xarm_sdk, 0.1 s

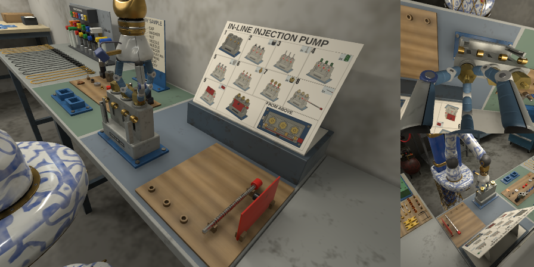R 411 43 994, 1 0 -100, 35 94 0, 27, tips 0 -22 146, 19 9 145, -19 10 145. Base. Camera 110 -453 1237, 63 56 -54, 69 -72 7
arm.set_servo_cartesian([410.6, 43.3, 994.2, -179.9, 0.5, 159.5])
arm.set_gripper_position(159)
arm.move_thumb(0.0, -21.7, 145.7)
arm.move_index(18.6, 9.5, 145.3)
arm.move_middle(-18.6, 10.2, 145.5)
base.move(0.0, 0.0, 0.0)

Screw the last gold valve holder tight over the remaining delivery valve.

arm.set_servo_cartesian([410.6, 43.5, 993.1, -179.9, 0.5, 132.5])
arm.set_gripper_position(67)
arm.move_thumb(0.0, -8.1, 139.6)
arm.move_index(1.6, 0.5, 136.3)
arm.move_middle(-3.4, 0.4, 137.4)
base.move(0.2, -0.1, 0.0)
